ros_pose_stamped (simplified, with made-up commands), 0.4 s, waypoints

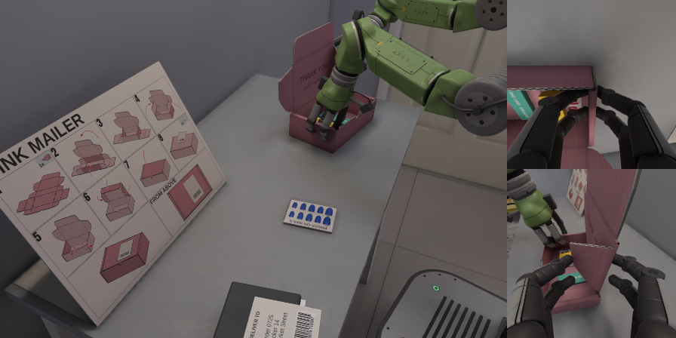R 577 -80 132, 15 86 -50, 99 -17 0, 53, tips 18 -35 147, 18 34 147, -18 35 146, -18 -34 146. L 497 112 48, 23 6 -97, 2 100 6, 3, tips 19 9 146, 18 -10 146, -18 -9 145, -18 10 145. Base. Camera 62 924 612, 50 -62 -60, -78 -63 0
right_pose: {position: {x: 0.5767, y: -0.0800, z: 0.1321}, orientation: {x: -0.661, y: -0.559, z: -0.383, w: 0.323}}
right_gripper: {position: 0.0531}
right_thumb: {thumb_x: 0.0183, thumb_y: -0.0346, thumb_z: 0.1467}
right_index: {index_x: 0.0184, index_y: 0.0345, index_z: 0.1467}
right_middle: {middle_x: -0.0184, middle_y: 0.0347, middle_z: 0.1463}
right_ring: {ring_x: -0.0184, ring_y: -0.0344, ring_z: 0.1463}
left_pose: {position: {x: 0.4970, y: 0.1116, z: 0.0479}, orientation: {x: 0.012, y: 0.993, z: 0.031, w: 0.114}}
left_gripper: {position: 0.0029}
left_thumb: {thumb_x: 0.0186, thumb_y: 0.0090, thumb_z: 0.1456}
left_index: {index_x: 0.0184, index_y: -0.0099, index_z: 0.1458}
left_middle: {middle_x: -0.0184, middle_y: -0.0092, middle_z: 0.1455}
left_ring: {ring_x: -0.0184, ring_y: 0.0098, ring_z: 0.1455}
base: {forward: 0.0000, left: 0.0000, turn_left: 0.000}

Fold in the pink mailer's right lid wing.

right_pose: {position: {x: 0.5773, y: -0.0756, z: 0.1315}, orientation: {x: -0.657, y: -0.564, z: -0.380, w: 0.327}}
right_gripper: {position: 0.0475}
right_thumb: {thumb_x: 0.0183, thumb_y: -0.0342, thumb_z: 0.1459}
right_index: {index_x: 0.0184, index_y: 0.0295, index_z: 0.1467}
right_middle: {middle_x: -0.0184, middle_y: 0.0297, middle_z: 0.1463}
right_ring: {ring_x: -0.0184, ring_y: -0.0294, ring_z: 0.1463}
left_pose: {position: {x: 0.4960, y: 0.1117, z: 0.0433}, orientation: {x: 0.014, y: 0.993, z: 0.031, w: 0.112}}
left_gripper: {position: 0.0000}
left_thumb: {thumb_x: 0.0185, thumb_y: -0.0150, thumb_z: 0.1314}
left_index: {index_x: 0.0184, index_y: 0.0221, index_z: 0.1270}
left_middle: {middle_x: -0.0184, middle_y: 0.0227, middle_z: 0.1264}
left_ring: {ring_x: -0.0184, ring_y: -0.0253, ring_z: 0.1225}
